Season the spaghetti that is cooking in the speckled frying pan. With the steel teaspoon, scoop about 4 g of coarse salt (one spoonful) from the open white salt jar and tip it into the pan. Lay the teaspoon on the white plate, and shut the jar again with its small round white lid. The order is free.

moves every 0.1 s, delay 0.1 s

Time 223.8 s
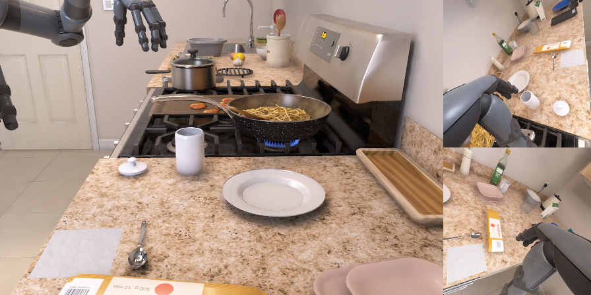C521 R422533376500600500572500431096t517487622i529606624m506607625r482607621e320492361 L450525488499600500427499569096t517513622i529394623m506393625r482393621e384524564

hold
Lm500502500
Lm500519499r501511502
Lm500544486r504542495
Li500501500m500556464r505563468
Lm500543457r504553450
Lm500520468r501526455
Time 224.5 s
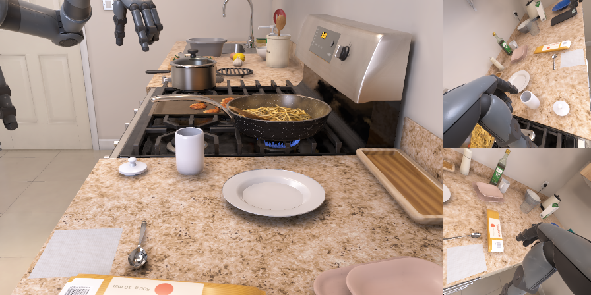C521 R422533376500600500572499431096t517487622i529606624m506607625r482607621e320492361 L450525488499600500427499569076t517513622i529395624m506445602r487447605e384524564

hold
R500500500 Lm500502493r500501493
L500500500i500501501m500500495r500499495
R495500495 L501505492500497500500t500494502i499511502r500499496
R488500488 L503512481500492500500t500489502i498517500
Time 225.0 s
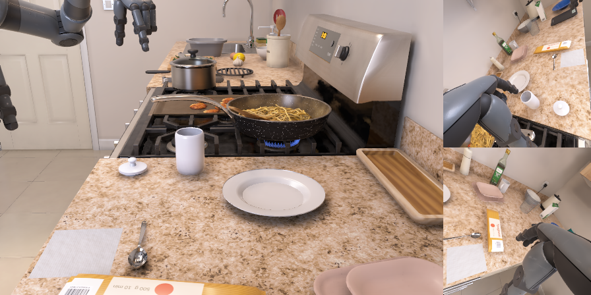C521 R422533376500600499572499431096t517487622i529606624m506607625r482607621e320492361 L450526487499600500427500568070t517513622i529395624m506456576r487460569e384524564

R481500479 L505519468500486500500t500488502i499514499
R475500472 L506526457500482500500t500489500i499510493
R475500474 L507529453500481499500t500490494i499510486
R481500480 L507529453499481499500t500491491i499511486
R487500486 L507526459499483500500t500489485i499510491
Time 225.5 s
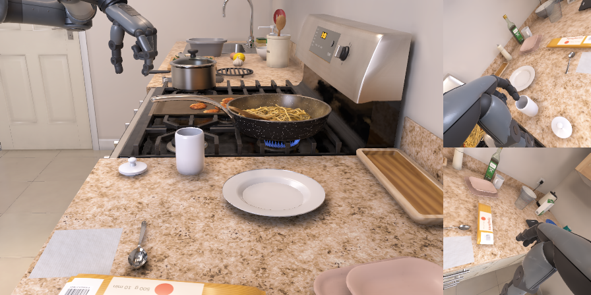C521 R409533363501600499572499431096t517487622i529606623m506607625r482607621e306492353 L454540464499600501409499541038t517493620i527421612m506456575r487460567e397509557

L506521470499486500500t500489488i499510497
R499500499 L506516478499488499500t500489492i499506499e520477479
Re500500500 L506513480499489499500t500490497i499506500e520510478
L505513478499490500500t500495499i500504500e520534475
L506519470499488500500t500497500
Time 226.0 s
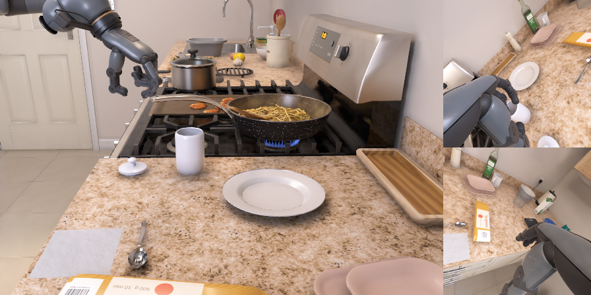C521 R408533362500600499572499431096t517487622i529606624m506607625r482607621e304492352 L457549452499600500402499520019t517479608i526431609m506456575r487460567e408500547

R500500500 L508526460500483500500
L508530453500480499500t500498500e522540438
R500500499 L508531449500480499500t500497500e516532434
L509531449500479499500t500499500i500501500e508529431
L509531450500478499500t500497499i499505498m500500499r500500499e501524429
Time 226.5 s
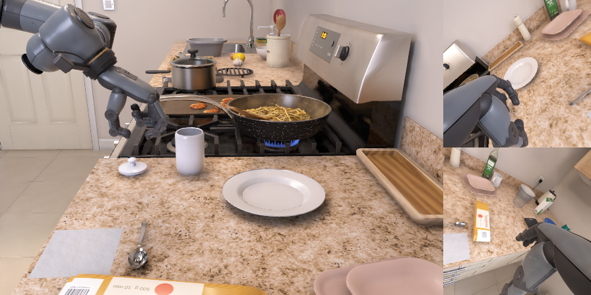C521 R408533361500600499572500431096t517487622i529606623m506607625r482607621e305492352 L461564428499600500401499486014t517475608i526433609m506456575r487460567e419523518

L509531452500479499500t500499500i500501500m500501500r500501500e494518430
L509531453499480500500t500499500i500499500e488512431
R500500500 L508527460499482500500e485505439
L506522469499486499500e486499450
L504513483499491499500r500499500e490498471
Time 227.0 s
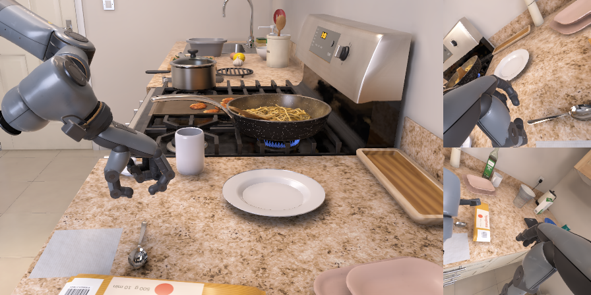C521 R408533361500600499572500431096t517487622i529606623m506607625r482607621e305492352 L466581401500600501414500449012t517474608i526434609m506457575r487460567e413530474

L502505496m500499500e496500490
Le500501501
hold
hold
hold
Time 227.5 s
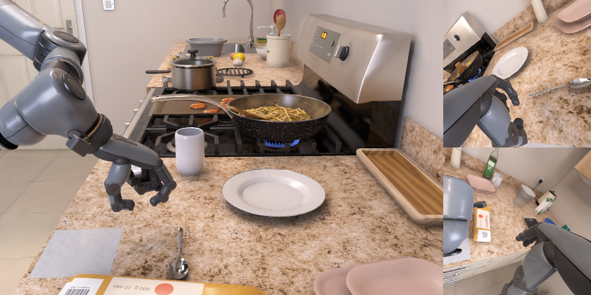C521 R408533362500600499572499431096t517487622i529606623m506607625r482607621e305492353 L466582400500600500416500446012t517474608i526434609m506456575r487459567e412530472

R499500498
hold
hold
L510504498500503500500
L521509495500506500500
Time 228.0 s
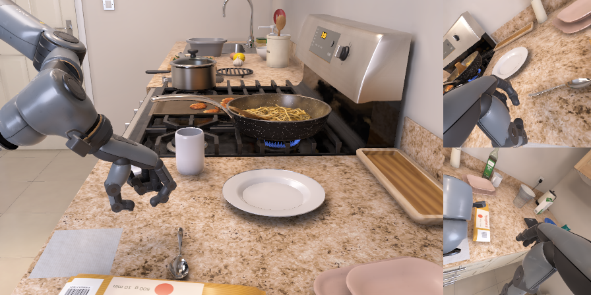C521 R408533361500600499572499431096t517487622i529606623m506607625r482607621e304492352 L467582400500600500415500447012t517474608i526434609m506456575r487459567e412530472

R500500499 L527513493500509500500
L529515492500510500500
L527516492500509500500
L522517494500507500500
L513516496
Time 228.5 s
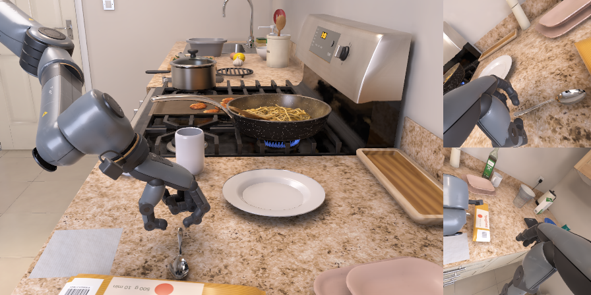C521 R408533361500600499572499431096t517487622i529606623m506607625r482607621e304492352 L481590396499600500408500461012t517474608i526434609m506456575r487459567e409528464

L505514498499502499500
L501511500
L501507501
L500507501
Lt500500501
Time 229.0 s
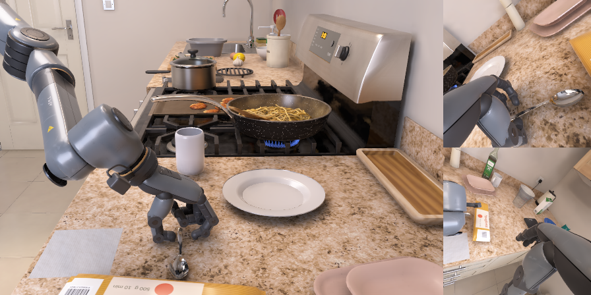C521 R407532362500600499572499431096t517487622i529606623m506607625r482607621e304492352 L483595396501600499407500464012t517474607i526434609m506456575r487459567e404527457

hold
Li500500501
L500506501t500498501i500502501
L498502501t500496501i500504501
L497498501i500505500
L498498501t500497500i500505500
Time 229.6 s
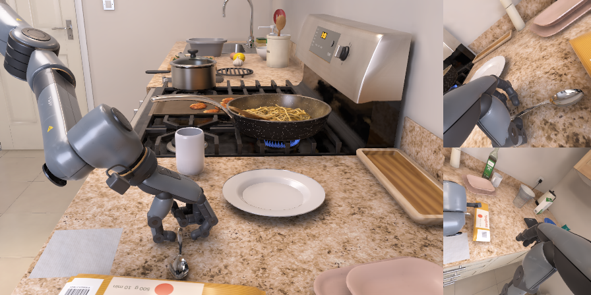C521 R408533361500600499572499431096t517487622i529606623m506607625r482607621e304492352 L483595396501600499407500463010t517472607i526435609m506456575r487459567e405528458

Lt500498500i500505500
Lt500498500i500505500
Lt500498500i500505500
Lt500497500i500505500
Lt500496500i500505500
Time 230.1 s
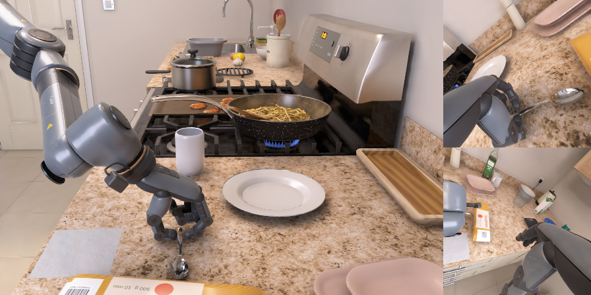C521 R408533361500600499572499431096t517487622i529606623m506607625r482607621e304492352 L482594396500600500407500463002t517468608i525443609m506456575r487459567e406528460

Lt500496500i500505500
Lt500496500
Lt501498498i500503497m500500499r500500499
Lt501497498i500504497m500500497r500500498
L500500500t501495497i500506496r500500497
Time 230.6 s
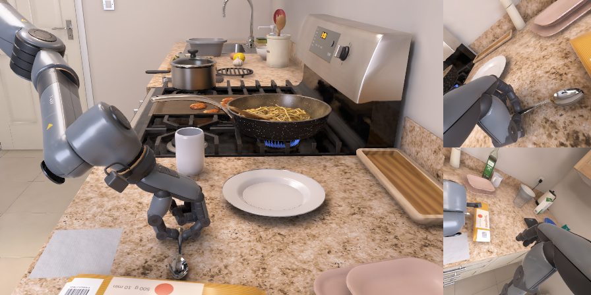C521 R408533361500600499572499431096t517487622i529606623m506607625r482607621e304492352 L482594396500600500407500463000t517465608i524447610m506456575r487459566e406528460

L500497500t501495498m500500497r500500497
L500493500m500500497r500500497
L500488501
L500482504501500500500t502494497m500500497r500499498
L500477510503501500500t502495498i500504498
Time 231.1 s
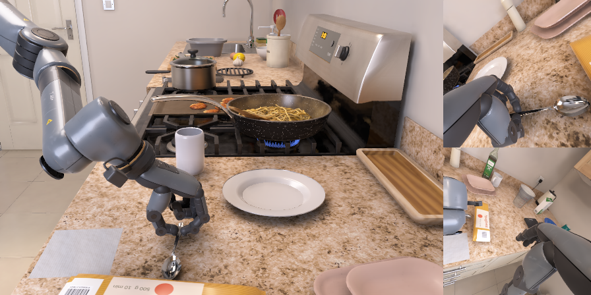C521 R408533361500600500572500431096t517487622i529606623m506607625r482607621e304492352 L483591396500600500407500463000t517465608i524448609m506456570r487459562e408527461

L501475518504502500500
L503475530506504499500e520496537
L504475539508505499500e520494542
L504474546510506499500e517493545
L504473550511507499500e515490546
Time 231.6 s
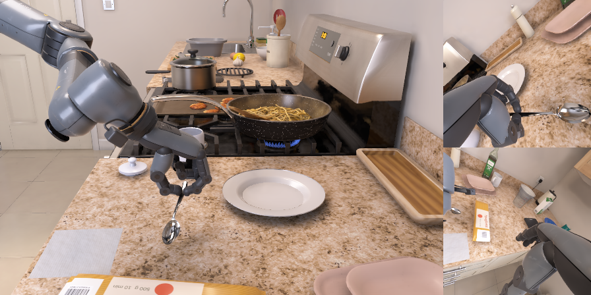C521 R408533361500600500572500431096t517487622i529606623m506607625r482607621e304492352 L484576411503599511405506470000t517465608i524449609m506456568r487458561e419525483

L504475550511507498500m500500501
L504476549511506498500
L505475549511506497500
L505474550511506497500
L504475550511506497500
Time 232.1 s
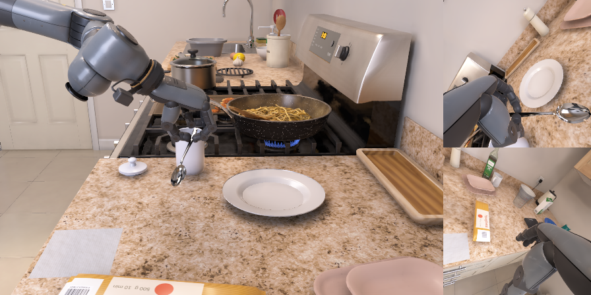C521 R408533361500600500572500431096t517487622i529606623m506607625r482607621e304492352 L487563436510596528403515483000t517465608i524449609m506456569r487458561e422519503

L504476548511506497500e497475541
L504477547510506497500e494474540
L503477546509506496500e491475538
L503479545509506496500
L503484541509505497500
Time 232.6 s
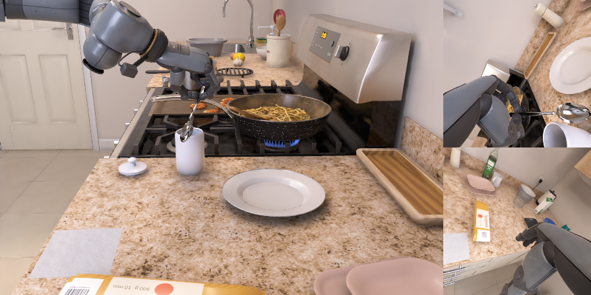C521 R408533361500600500572500431096t517487622i529606623m506607625r482607621e304492352 L489549463521587544403524499000t517465608i524449609m506456569r487458561e420507526

L503491531506504497500
L502497519504503498500
L501501508
hold
L500500500
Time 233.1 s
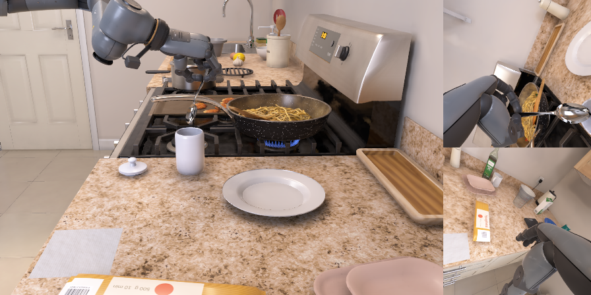C521 R408533361500600499572500431096t517487622i529606623m506607625r482607621e304492352 L491545478528581551404528509000t517465608i524449609m506456569r487458561e415498537

hold
L499501500501500499500
L497508497507502494500
L495516493514505489500
L495518491516504488500
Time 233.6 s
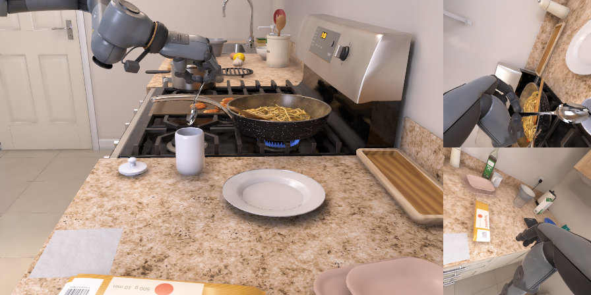C521 R408533361500600499572499431096t517487622i529606623m506607625r482607621e304492352 L490546478532578554405531511000t517465608i524449609m506456569r487458561e415500537

L495517490516501490500
L494516488517500492500
L494517487516500493500
L495518488513500494500
L495520491511500495500e503516482
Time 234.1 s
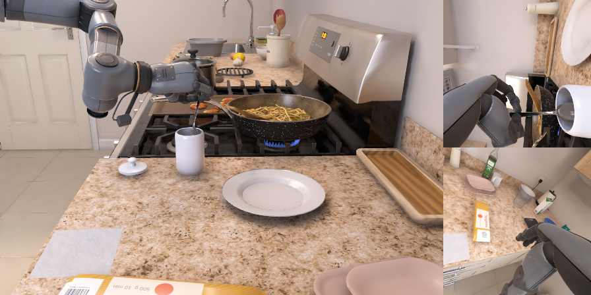C521 R408533361500600499572499431096t517487622i529606623m506607625r482607621e304492352 L488555473545550573413541526000t517465608i524449609m506456569r487458561e419513526

L497521495506500497500e502512486
L499520498
L499514500495501502500
L500508501490501505500
L500504502488500506500
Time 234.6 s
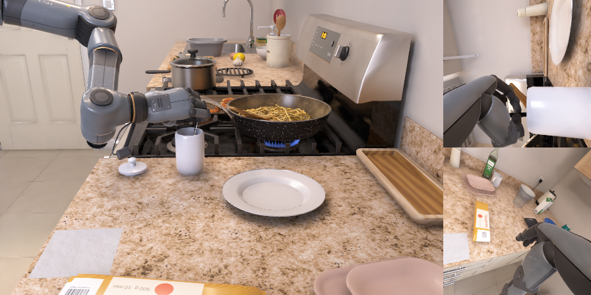C521 R408533361500600500572500431096t517487622i529606623m506607625r482607621e304492352 L487565470547545576414542528000t517465608i524449609m506456569r487458561e419519522

L500503501488500506500
L500502501488500506500
L501500501488500506500
L503496506488500506500
L504492511486500506500
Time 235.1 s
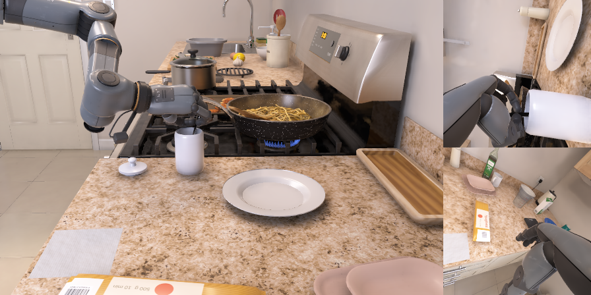C521 R408533361500600500572500431096t517487622i529606623m506607625r482607621e304492352 L487567470541564564410538520000t517465608i524449609m506456569r487458561e418517527

L506491516481500509500
L508492518477500511500e488465530
L508494518476500511500
L507496517477500511500
L507499515478500511500
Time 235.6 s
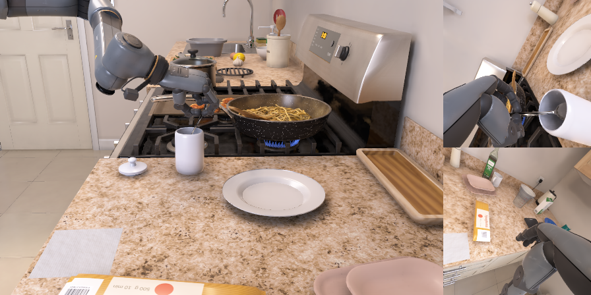C521 R408533361500600500572500431096t517487622i529606623m506607625r482607621e304493352 L490564478526591531404525506000t517465608i524449609m506456569r487458561e411498543

L507500514478500511500
L506499513478500510500t502494497i500503499
L505498512479500510500
L504496510480500509500
L503494507482500508500
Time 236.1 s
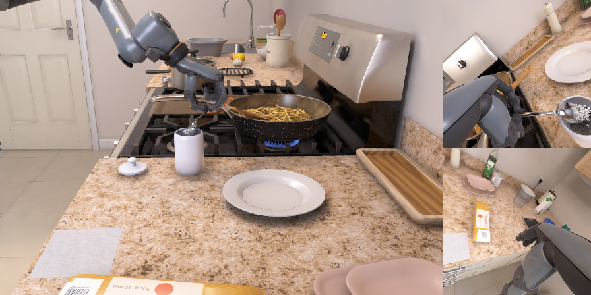C521 R408533361500600500572500431096t517487622i529606623m506607625r482607621e304493352 L493564484507599492400507499000t517465608i524449609m506456569r487458561e404483548

L502495504490500505500
hold
hold
L499500499500500500500
hold
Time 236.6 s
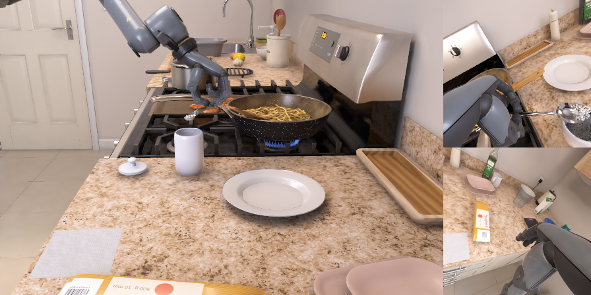C521 R408533361500600499572500431096t517487622i529606623m506607625r482607621e304493352 L494562485501598479400501499000t517465608i524449609m506456569r487458561e403481548

L500500501
L501494503500499500500
L502487505500498500500
L507484513500493501500
L512485523500488503500
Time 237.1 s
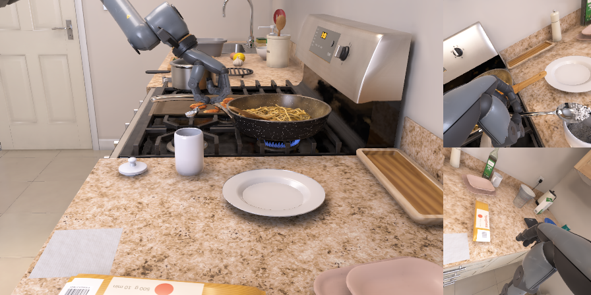C521 R408533361500600499572500431096t517487622i529606623m506607625r482607621e304493352 L494559486501598479400501497000t517465608i524449609m506456569r487458561e402479548

L516488533500484504500
L520492540501481504500
L522494542501479504500
L523495543500479504500
L523495543499479504500
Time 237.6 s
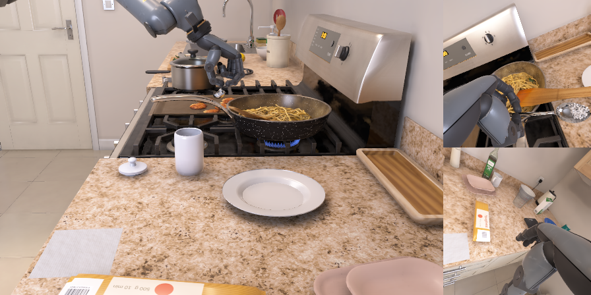C521 R408533361500600499572499431096t517487622i529606623m506607625r482607621e304493352 L504554504501598479406494466000t517465608i524449609m506456569r487458561e402479548

L523494543500478504500
L523494543500478504500
L522495543499478504500
L522495543498479503500e517522485
L522494541499480503500
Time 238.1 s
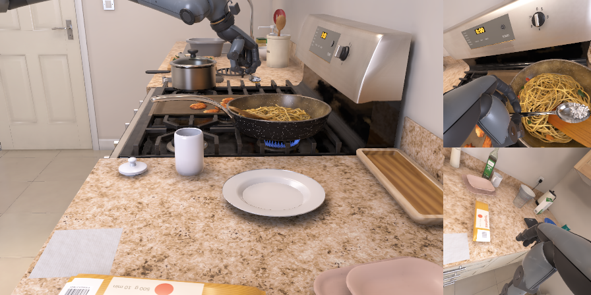C521 R408533361500600499572499431096t517487622i529606623m506607625r482607621e304493352 L516551528502597478429486431000t517465608i524449609m506456569r487458561e408490545

L518495535499483502500
L514497526499487501500
L508497515501492501500
hold
hold
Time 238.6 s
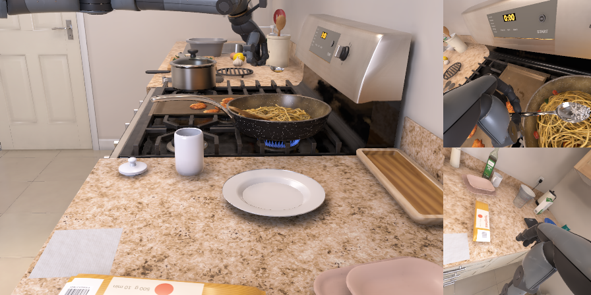C521 R408533361500600499572499431096t517487622i529606623m506607625r482607621e304492352 L524549545503597475451480415000t517465608i524449609m506456569r487458561e418500531

L500499501
hold
hold
L501497498507501501500
L502493496514502502500
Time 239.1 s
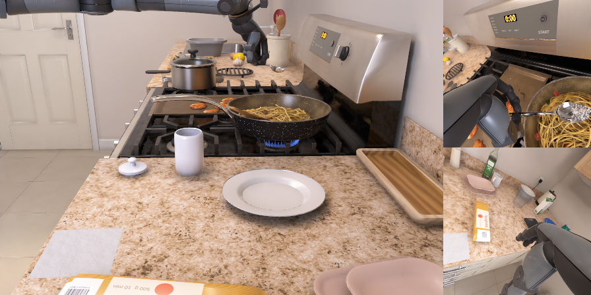C521 R408533361500600499572499431096t517487622i529606623m506607625r482607621e304492352 L525549545504597476452481415000t517465608i524449609m506456569r487458561e418500530

L504489493520503503500
L505488492525504504500
L505489491526504504500
L504490492525504504500
L504490493524504504500
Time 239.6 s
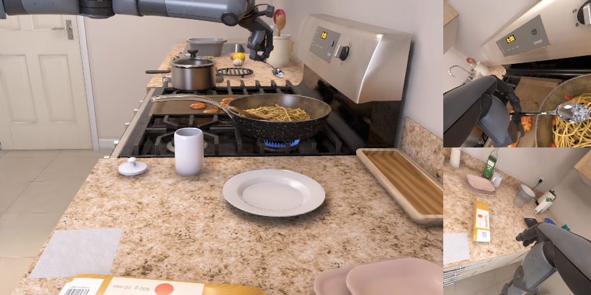C521 R408533361500600499572499431096t517487622i529606623m506607625r482607621e304492352 L526544543497599515447511416000t517465608i524449609m506456569r487458561e422502519

L504491493524504504500
L504492492523506503500
L504494491520508502500
L504497493517509501500
L503499494515510500500
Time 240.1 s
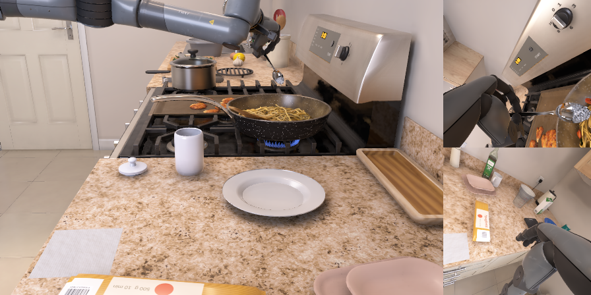C521 R408533361500600500572500431096t517487622i529606623m506607625r482607621e304492352 L529539540495583556437541434000t517465608i524449609m506456569r487458561e424506510

L503499493514511500500
L504499492514511501500
L504498492514510501500
L504499493513510501500e498496509
L504499493513510501500
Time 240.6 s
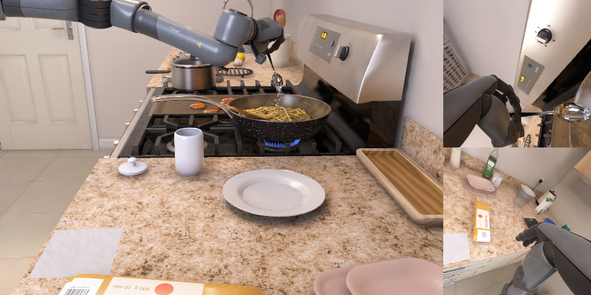C521 R408533361500600499572500431096t517487622i529606623m506607625r482607621e304492352 L531537537508564577426555462000t517465608i524449609m506456569r487458561e423506517

L503498494512509501500
L503499495509508500500
L502498497507506500500
L501497499
L500497499
